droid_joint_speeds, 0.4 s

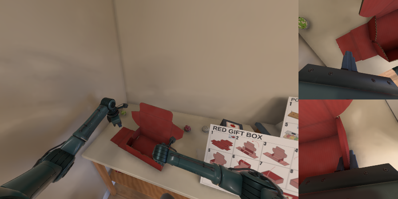R joints 46 15 -82 93 19 -91 96, 452 -35 805, 46 -17 -87, -34 -94 0, 9. L joints 40 27 -23 76 38 -95 -43, 573 286 887, 20 -8 -98, -83 -54 -12, 0. Torso joints 445. Base. Camera 118 14 1395, 84 13 -52, 15 -99 0

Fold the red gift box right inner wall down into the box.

[-0.08, 0.35, 0.04, 0.32, -0.02, -0.02, 0.07, 0.94, 0.02, -0.19, 0.14, -0.32, -0.19, 0.19, 0.65, 0.99, -0.001, 0.000, 0.000, 0.000]
